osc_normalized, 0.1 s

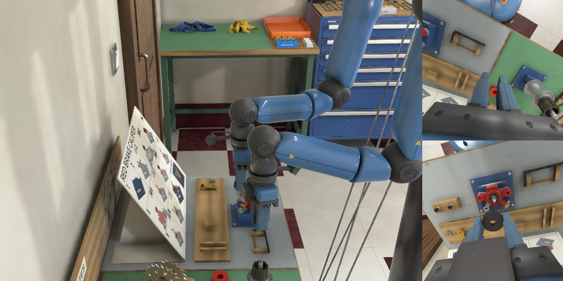R 440 -24 113, 1 0 -100, 3 100 0, 38. L 412 201 141, 0 0 -100, -24 97 0, 19. Base. Camera 556 1164 881, -2 -88 -47, -100 3 -1

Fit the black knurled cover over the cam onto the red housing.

[-0.059, 0.019, -0.005, -0.002, 0.004, 0.133, 0.39, 0.000, 0.000, 0.000, 0.000, 0.000, 0.000, 0.60, 0.000, 0.000, 0.000]
